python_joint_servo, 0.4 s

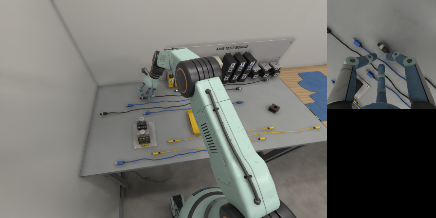R joints -11 57 58 26 58 85, 630 227 905, -2 39 -92, 4 -92 -39, 25, tips 0 -20 147, 18 10 146, -18 10 147. Torso joints 299. Base. Head -8 54. Camera 43 200 1542, 58 -8 -81, -14 -99 0
arm.servo_j([-0.195, 0.993, 1.015, 0.449, 1.018, 1.485])
arm.gripper.move(0.025)
arm.move_thumb(0.000, -0.020, 0.147)
arm.move_index(0.018, 0.010, 0.146)
arm.move_middle(-0.018, 0.010, 0.147)
torso.move(0.299)
base.move(0.000, 0.000, 0.000)
head.move(-0.140, 0.940)

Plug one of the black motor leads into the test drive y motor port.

arm.servo_j([-0.197, 1.040, 0.956, 0.446, 1.019, 1.515])
arm.move_index(0.018, 0.010, 0.147)
